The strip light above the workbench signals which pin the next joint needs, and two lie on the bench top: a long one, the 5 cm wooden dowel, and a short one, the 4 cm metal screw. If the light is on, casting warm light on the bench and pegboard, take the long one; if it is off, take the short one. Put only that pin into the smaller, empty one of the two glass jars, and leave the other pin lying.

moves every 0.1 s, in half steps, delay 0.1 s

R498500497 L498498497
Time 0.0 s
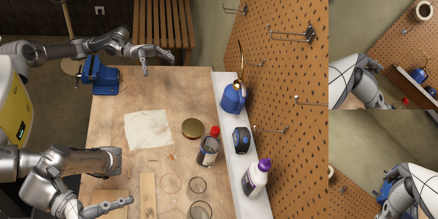C553 R488665298599508512512496401104t509490633i525612635m507613635r489613631e459728368 L502704462550508414414517452104t509510633i525388635m507387635r489387631e399755536

L498498497e499478516
Le493444540
R496498498 Le490422553
Le492418549
Le494420542
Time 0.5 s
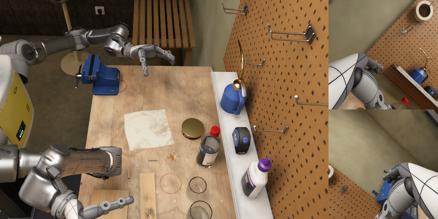C553 R488665298599509512512496401104t509490633i525612635m507613635r489613631e459728367 L502704462550508414414517452104t509510633i525388635m507387635r489387631e398745543

Le495420536
Le498430527
hold
hold
hold
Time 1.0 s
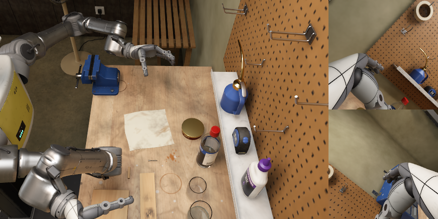C553 R488665298599509512512496401104t509490633i525612635m507613635r489613631e459728367 L502704462550508414414517452104t509510633i525388635m507387635r489387631e396728551

hold
Li499500500m500504500
Li497500500m499525496r499517501
Li494500500m499554477r499546491
Li493500500m500555459r500565460
Lm501532455r501546444
Lm501511474r502518455
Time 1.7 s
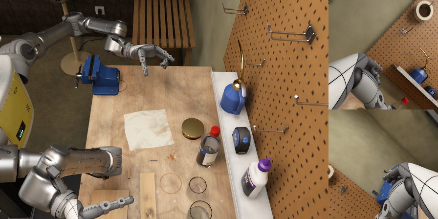C553 R488665298599509512512496401104t509490633i525612635m507613635r489613631e459728367 L502704462550508414414517452079t509510633i519388634m505442611r488439617e396728552

Lm501503490
Lm500501494r500500494
Lt500497501i499501501r500500498
R496498488 L498502487504504502500t501494501i500505501
R495496476 L497508472509510506500t502491501i500508501
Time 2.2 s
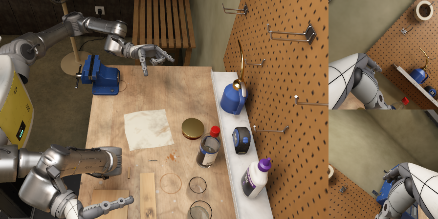C553 R488665298599509512512496401104t509490633i525612635m507613635r489613631e459728367 L502704462550508414414517452072t509509633i516389635m507453581r489457572e396728552

R494496462 L494516456514516509500t502490500i500509500
R494494452 L493522448518518511500t502491500i500510500e531422504
R494494446 L491524439522522513500t502491498i500510497e540418497
R493492445 L490528434525524513500t502491495i500510494e547422489
R492492446 L490532434527522512500t502491492i499509491
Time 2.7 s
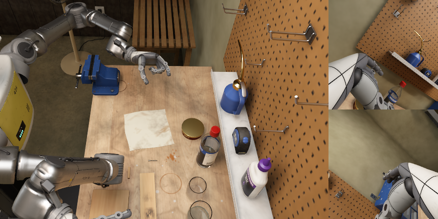C553 R487664288599509512513496401104t509490633i525612635m507613635r489613631e462725358 L501710450535524410407515468048t511494634i517406635m506453580r489457571e403713552

R492492446 L486534432528522511500t503491490i500509491
R492490443 L484536429528522511500t502491493i500509494
R492492443 L483538428528522511500t502490497i501509498
R490492444 L480542425530520510500i501510500
R492492446 L476546423532518509500t501495500i501505500
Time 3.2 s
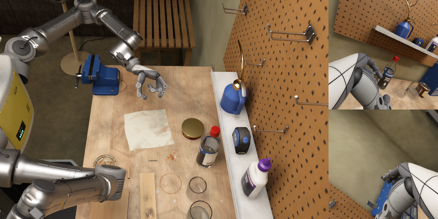C553 R486662273599509512513496401104t509490633i525612635m507613635r489613631e464720345 L497721432513550414401510491025t515478623i517422624m506453580r489457571e417701545

R494492452 L473548422535516506500t501497500i501505500
R495494461 L471552422535512506500t500497500
R494494472 L466556423534508505500t501496500
R494496479 L464558427535506503500t500498499i500502499e570496424
L460560430535502503500t501494498i501507497m500500498r500500498e569492412
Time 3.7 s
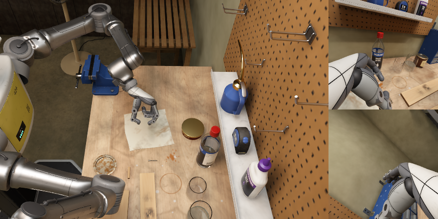C553 R485661261599509512513496401104t509490633i525612635m507613635r489613631e464716335 L489737411499574433400504506014t516472623i518429624m506453580r489457571e436701529

R496498498 L458562431534496502500t501498500i500501500m500500501r500499500e567500404
L458556441530492500500t500497500i500502500m501500500r500499500e558506401
L461550452527492499500t500501501i499497501m500500501r500500501e548508411
L469540466520492500500
L477528477516492501500
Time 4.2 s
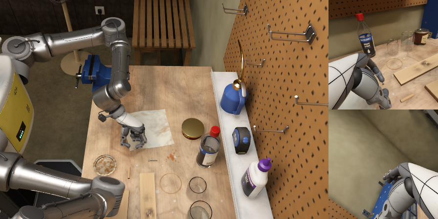C553 R485661259599509512512496401104t509490633i525612635m507613635r489613631e463716334 L479754395499590457400501504009t517468622i518432623m507453580r489456571e452702505

L486514488
hold
L497498502
hold
hold
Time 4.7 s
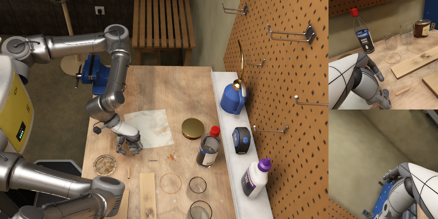C553 R485661260599509512512496401104t509490633i525612635m507613635r489613631e463716334 L476759392500593463400500500010t517469622i518430623m507453580r489456571e455702497

hold
R497496502
R495494504 L497496502
hold
L497498502
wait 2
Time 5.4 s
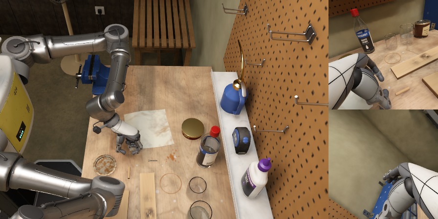C553 R484660260599509512512496401104t509490633i525612635m507613635r489613631e464716333 L475758392500593463400500500010t517469622i518430623m507453580r489456571e455702497

L498512494500498500500t500499500
L498528487502498499500
L498540481503498500500
L499548476503498500500
L497550477502498499500
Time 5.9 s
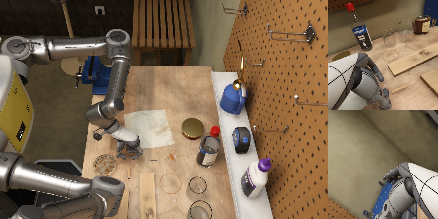C553 R484660260599509512512496401104t509490633i525612635m507613635r489613631e464716333 L476765388500594465400500499010t517468622i518430623m507453580r489456571e456706493

L498544481
L499534486
L497526490
L496516495500498500500
L499508498
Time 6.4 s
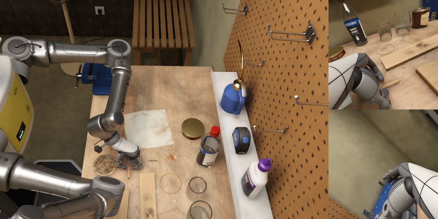C553 R484660260599509512512496401104t509490633i525612635m507613635r489613631e464716333 L476776383501594465400500498010t517468622i518430623m507453580r489456571e457714487

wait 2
Lt500499500i500501500
Lt501495500i501504500
L498500501
Lt501495500i500504500
L496500501t501496500i500504500
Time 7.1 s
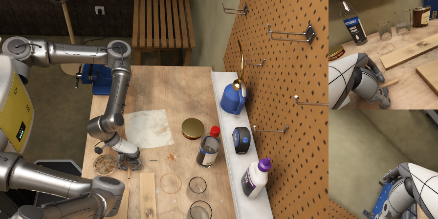C553 R484660260599509512512496401104t509490633i525612635m507613635r489613631e464716333 L476777383501594465400500498004t517464622i519433623m507453580r489456571e457714486

Lt501496500i500504500
Lt501496500i501504500
L498500501t500496500i500504500
Lt500497499i500503499
Lt501491496i501508495m500500498r500500497
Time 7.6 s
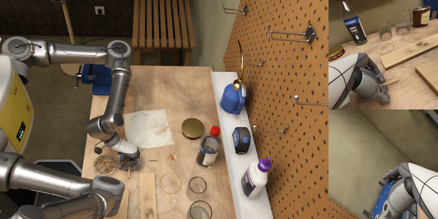C553 R484660260599509512512496401104t509490633i525612635m507613635r489613631e464716333 L476777383501594465400500498000t518459622i519437624m507453580r489456571e457714486

Lt502485493i503514492m500500496
Lt501484493i503515492r500500497
Lt501487495i502512495m500500497r500500497
Lt501492497i501507497m500500497r500500497
Lt500495498i500504498m500500497r500500497
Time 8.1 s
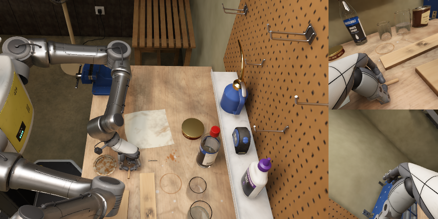C553 R485660260599509512512496401104t509490633i525612635m507613635r489613631e464716333 L476777383501594465400500498000t518458621i520439622m507453576r489456567e457715486

Lt500494498m500500497r500499497
Lt500493498i500506498m500500497r500499497
L498498501t501491496i502508496m500500497r500499497
L498492501t501489495i502510495m500499497
L498484501t501491496i502509496r500499498
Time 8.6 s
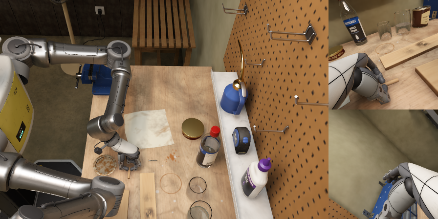C553 R484660260599509512512496401104t509490633i525612635m507613635r489613631e464716333 L476777383501594465400500498000t518458622i519439623m507453570r489455562e457714486

L497480502t500495498i500505498m500499498
L497478502502502499500t500494498m500499499r499498499
L500468500505504496500t500494498
L506454498508506494500t500493498
L521436494514510492500
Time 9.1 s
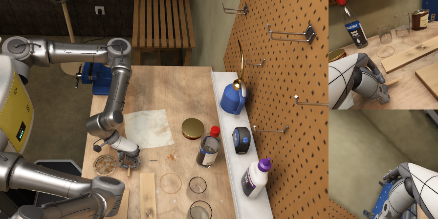C553 R484660260599509512512496401104t509490633i525612635m507613635r489613631e464716333 L476771383502594467400501499000t518458622i519439623m507451568r489453560e458710485

L537426492520512490500
L553422487523514487500
L565426483523516485500
L577434482523516485500
L585444480522514486500t501491496i502508497
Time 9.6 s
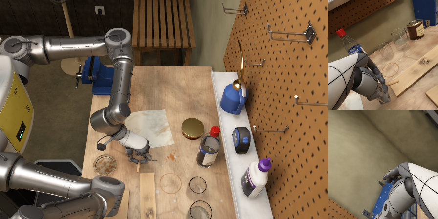C553 R484660260599509512512496401104t509490633i525612635m507613635r489613631e464716333 L488753380509598484401511512000t518458622i519439623m507451568r488453560e460692478

L590454479520514487500t501489495i502510496
L590464477519514485500t501488495i502511495
L595472476519514485500t501486494i502513494
L596478475519514485500t501484493i502514493e501504442
L598488473518512487500t502483492i503515492e499516436
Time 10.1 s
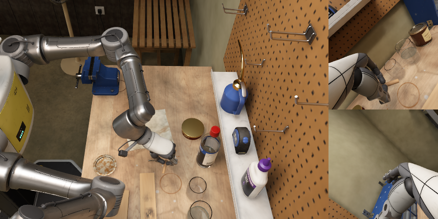C553 R485660260599509512512496401104t509490633i525612635m507613635r489613631e464716334 L514741374520598503406518529000t518458622i520439623m507451568r488453560e460682465

L595496473516512485500t502483492e499522426
L585502476515512486500t502484492
L570504480512510489500t502484492
L552506486507506490500
L534504492504504492500t503484492i492514491
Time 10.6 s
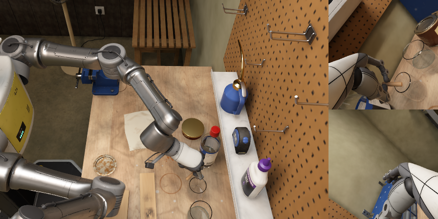C553 R485660260599509512512497401104t509490633i525612635m507613635r489613631e464716334 L539740367529594516412520542000t518457622i530441623m507451568r488453560e459686446

L516502498
L504502502500502497500
Lt504486493i501514492
Lt504491496i502509495
L496500501499500498500t503493497i501507496
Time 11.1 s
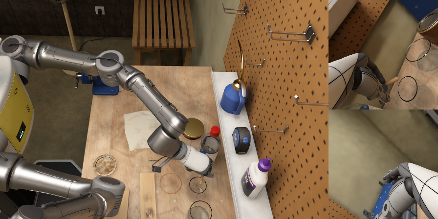C553 R484660260599509512512496401104t509490633i525612635m507613635r489613631e464716334 L545741366533593518413522545000t518457622i519438624m507451568r488453560e458688441

L493508498t503493497
L491520494499498498500t503493497
L488532491t503493497
L488540491t503493497
L491536494t503493497
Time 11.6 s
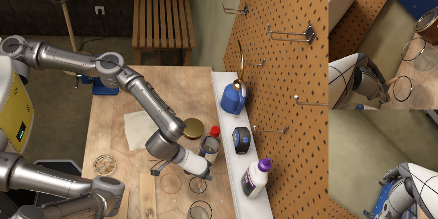C553 R484660260599509512512496401104t509490633i525612635m507613635r489613631e464716334 L544746364534593518413523544000t518457622i519438624m507451568r488453560e458690440

L495528496t503493497
L496520498t503493497
L494512499t503493497
L494504502499500498500t503493497
Lt503493497
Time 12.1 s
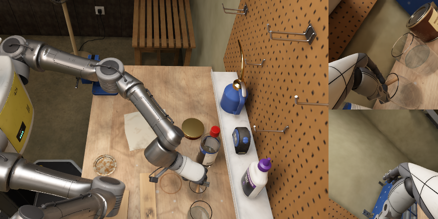C553 R485660260599509512512496401104t509490633i525612635m507613635r489613631e464716334 L543753362534593518413523544000t518457622i519438624m507451568r488453560e457694438

Lt503493497
Lt503493497
Lt503494497
Lt503494497
Lt503493497
Lt503493497
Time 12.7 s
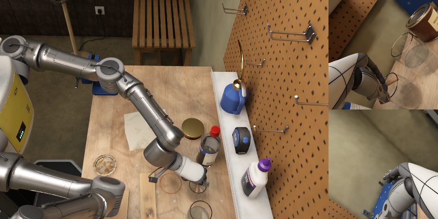C553 R485660260599509512512496401104t509490633i525612635m507613635r489613631e464716334 L543754362534592517413524544000t518458622i519438624m507451568r488453560e458694438

L495496504t503493497
Lt503493497
Lt503493497
Lt503493498
Lt502497499i501504498
L497498502t500500499i500500501
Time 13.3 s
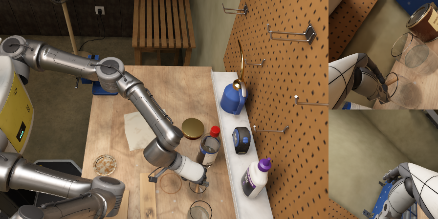C553 R485660260599509512512496401104t509490633i525612635m507613635r489613631e464716334 L542753363534592517413524544000t518458622i519438624m507451568r488453560e458694439

Lt500501500i500499500
hold
Lt499504500i499497499m500501502r500501502
Lt499507500i499495500m500501506r500501505
Lt499507500m500500506r500501505
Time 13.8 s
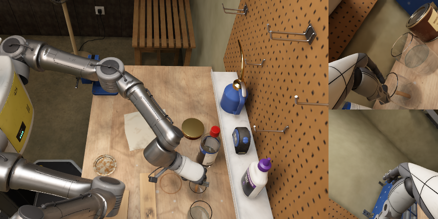C553 R485660260599509512512496401104t509490633i525612635m507613635r489613631e464716334 L542754363534592517413524544000t518459622i519436624m507452568r488453561e458694439

Li500498500m500500507r501501506
Lm500501506r501501505
Lr500502504
L497490502m500500502r500502503
L495478504m500500502r500501502
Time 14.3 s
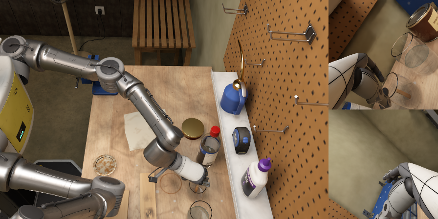C553 R485660260599509512512496401104t509490633i525612635m507613635r489613631e464716334 L542754363534592517413524544007t517466622i518432624m507453578r489455569e458694439

L494462509497500502500t499504500i499497500
L492446513494502502500t499507500i499493499
L488436527490504503500t499510500i499491499
L481432542486504505500t498510500i499490500
L477436555480504507500
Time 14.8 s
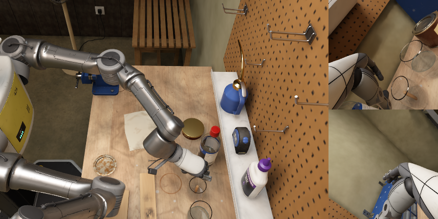C553 R485660259599508512512497401104t509490633i525612635m507613635r489613631e464716334 L541743365533594513414524544017t516473622i517426623m507453580r489456571e459688446

L471446565477506510500e507496605
L471460567477506510500
L474474562479506509500
L479484549483504508500
L483490533488504507500
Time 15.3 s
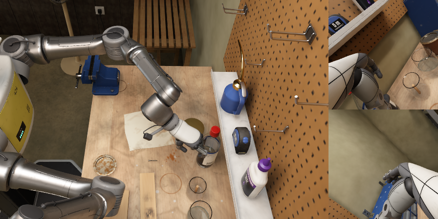C553 R484660260599509512512496401104t509490633i525612635m507613635r489613631e464716333 L535730380527596493414527544027t515479622i517419624m507453580r489456571e460685474

L490494520
L494496509497500502500
L495498504498500501500
L497500502
hold
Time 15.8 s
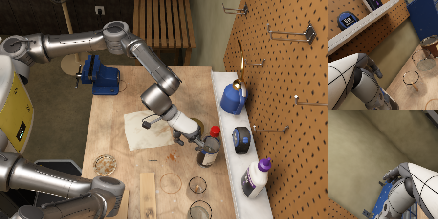C553 R485660260599509512512496401104t509490633i525612635m507613635r489613631e464716333 L532729385524596487414527543027t515479622i517419624m507453580r489456571e459686481

hold
hold
hold
L498500501
hold
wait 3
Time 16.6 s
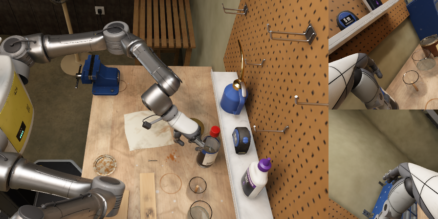C553 R485660260599509512512496401104t509490633i525612635m507613635r489613631e464716333 L533729385524596487414527543027t515479622i517419624m507453580r489456571e459686481

hold
hold
hold
hold
hold
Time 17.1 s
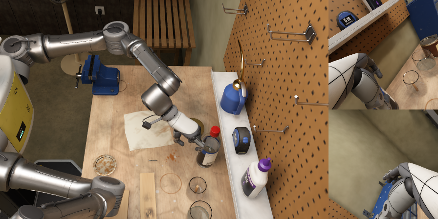C553 R484660260599509512512496401104t509490633i525612635m507613635r489613631e464716333 L533729385524596487414527543027t515479622i517419624m507453580r489456571e459686481

done
